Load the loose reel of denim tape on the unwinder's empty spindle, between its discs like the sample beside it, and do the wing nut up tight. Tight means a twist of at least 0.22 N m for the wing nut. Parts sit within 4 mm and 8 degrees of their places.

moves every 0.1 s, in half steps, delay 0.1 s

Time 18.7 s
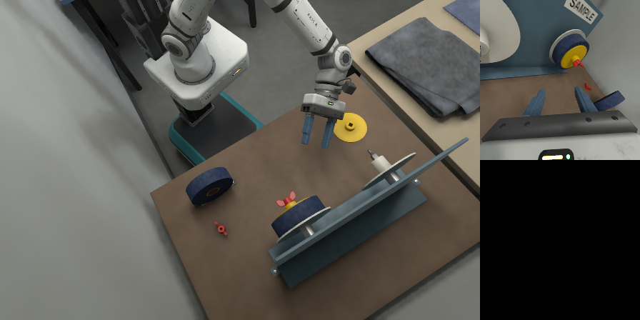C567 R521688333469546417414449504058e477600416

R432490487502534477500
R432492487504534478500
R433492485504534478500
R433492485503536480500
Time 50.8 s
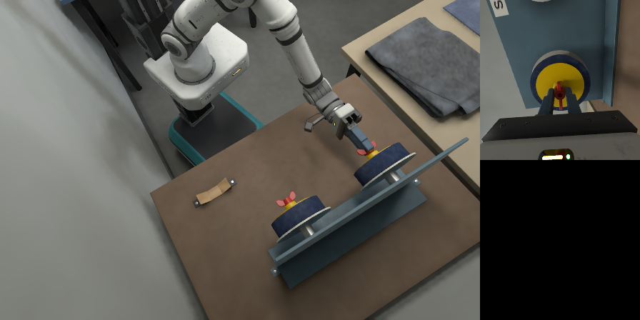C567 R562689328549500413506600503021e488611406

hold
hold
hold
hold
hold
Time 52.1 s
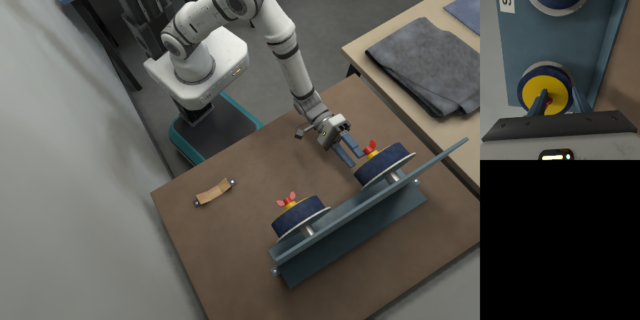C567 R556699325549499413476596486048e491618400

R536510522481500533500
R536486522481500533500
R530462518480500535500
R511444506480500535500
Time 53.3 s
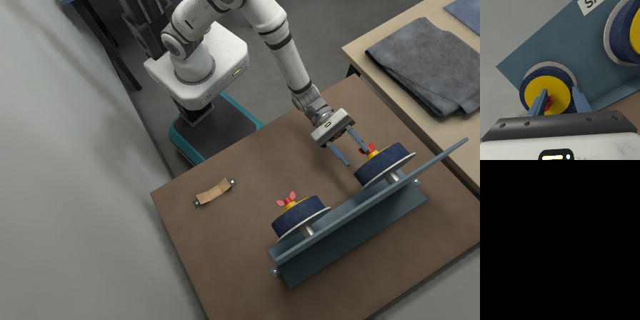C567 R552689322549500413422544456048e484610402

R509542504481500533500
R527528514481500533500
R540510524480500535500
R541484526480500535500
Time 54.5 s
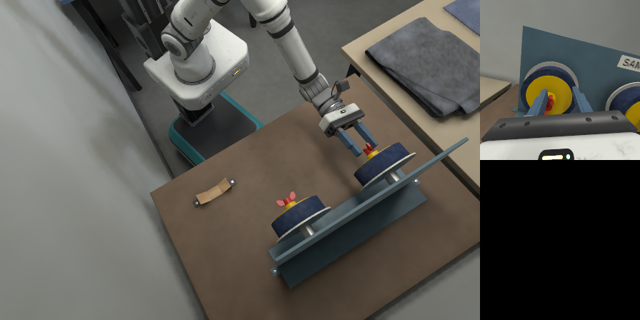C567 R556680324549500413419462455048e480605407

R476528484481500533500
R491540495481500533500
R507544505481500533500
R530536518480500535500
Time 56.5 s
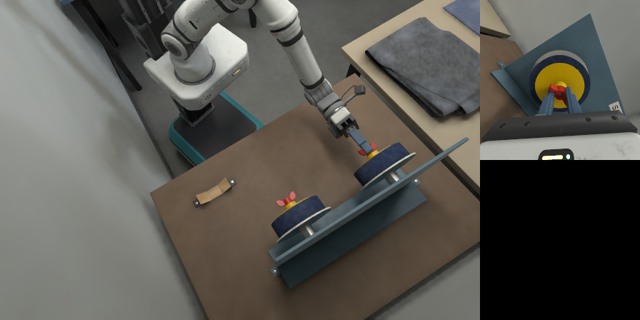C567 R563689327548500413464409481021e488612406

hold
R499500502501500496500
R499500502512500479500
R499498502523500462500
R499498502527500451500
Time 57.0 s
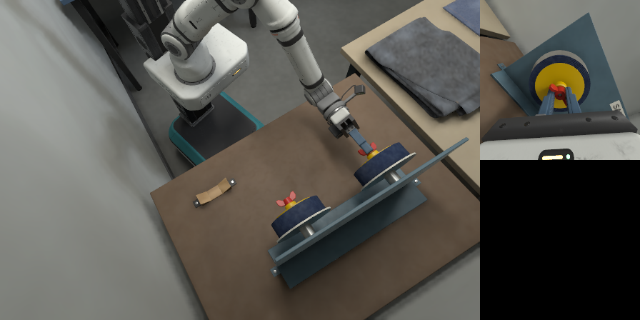C567 R563689327548500413456413476021e488612406

R499498502528500449500
R499498502530500449500
R499498502528500449500
R499498502528500449500
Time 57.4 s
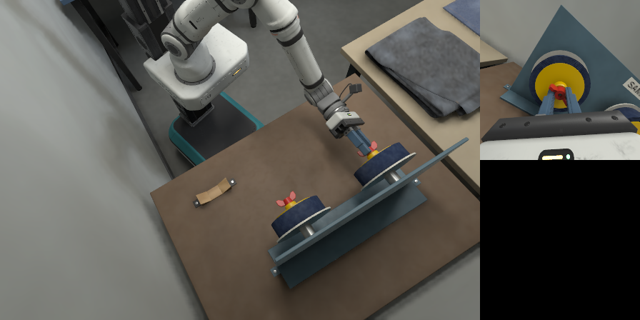C567 R563689327549500413430441461021e488612406

R499498502530500449500
R499498502528500449500
R499498502528500449500
R499498502530500449500
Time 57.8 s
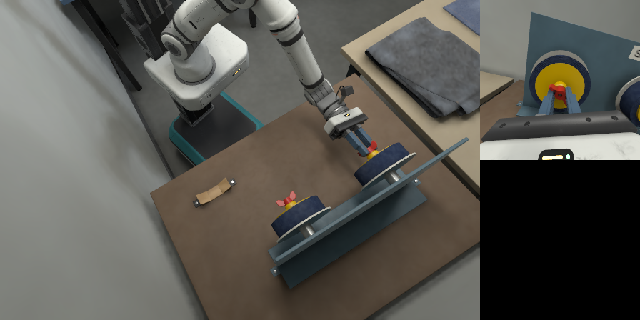C567 R563689327549500413415478453021e488612406

R499498502530500449500
R499498502528500449500
R499498502528500449500
R499498502530500449500
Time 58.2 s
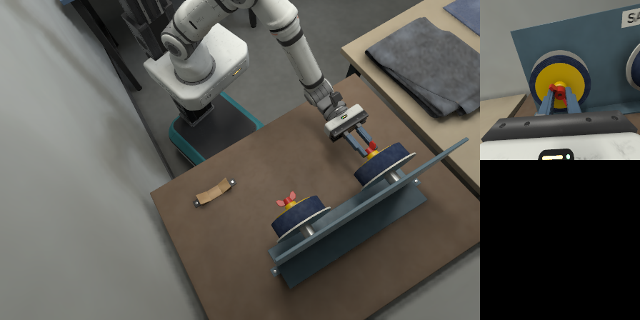C567 R563689327549500413415524453021e488612406

R499498502530502449500
R499498502531502447500
R499498502528500449500
R499498502521500461500
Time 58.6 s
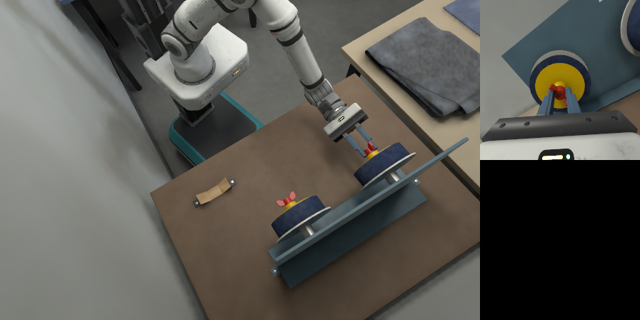C567 R563689327549500413430560461021e488612406

R500500500500500500500
hold
hold
hold
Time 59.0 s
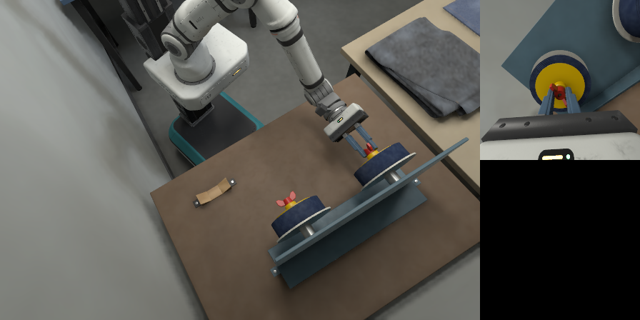C567 R563689327549500413430560461021e488612406

hold
R500498500499500502529
hold
R500498500500500500500
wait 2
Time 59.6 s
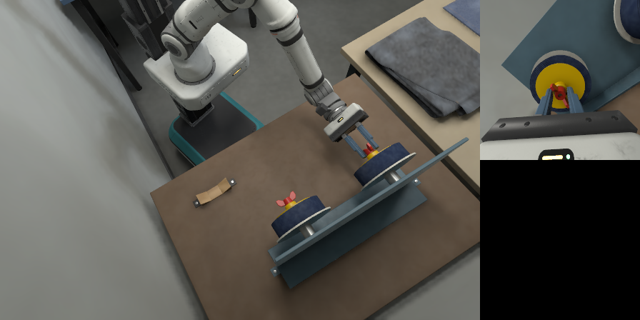C567 R563689327549500413430560461041e488612406

hold
hold
R496500505
R491500512
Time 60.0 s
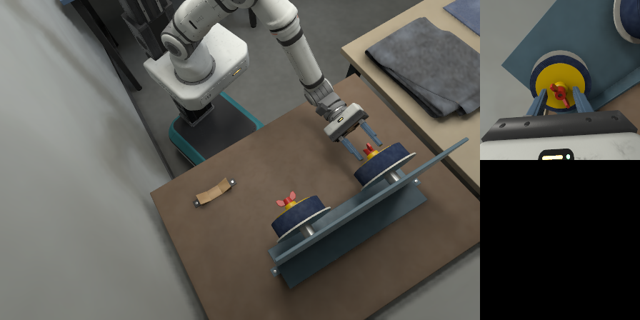C567 R563689327549500413430560461050e488612406

R483498528502500501500
R475498544503500503500
R469492554511500506500
R465486559519500512500
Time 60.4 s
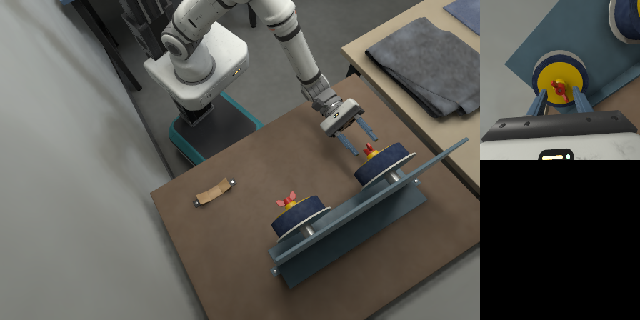C567 R558689335549504413429560463050e485607411

R465480557525500514500
R470482551523500513500
R479488537517500511500
R487494523512500507500
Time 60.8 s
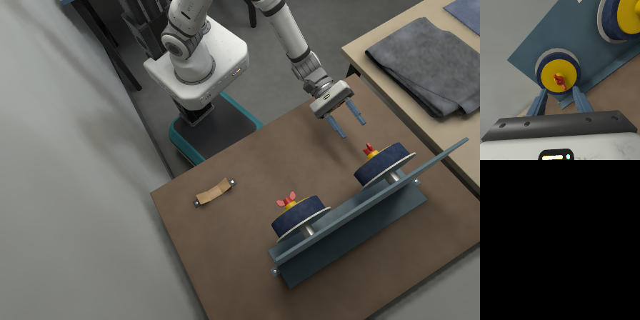C567 R553685345548520415424559471050e474597420

R493496512
hold
hold
hold
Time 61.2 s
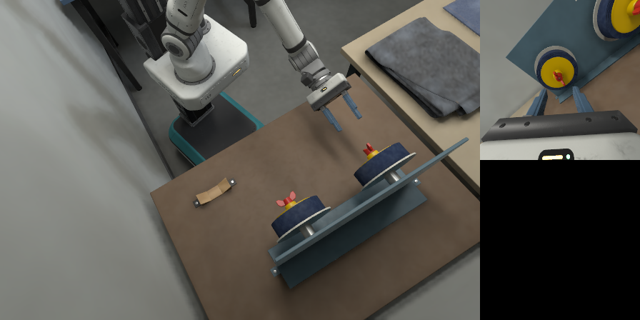C567 R552685347548524415423558474050e472596421

hold
hold
hold
hold
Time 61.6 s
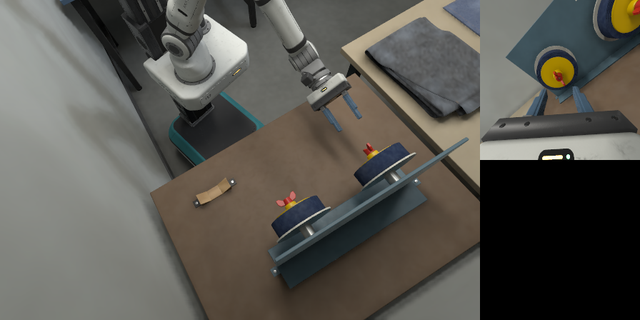C567 R552685347548524415423558474050e472596421

hold
hold
hold
hold
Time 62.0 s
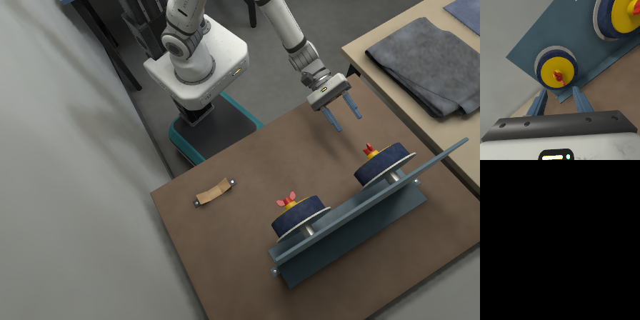C567 R552685347548524415423558474050e472596421

done
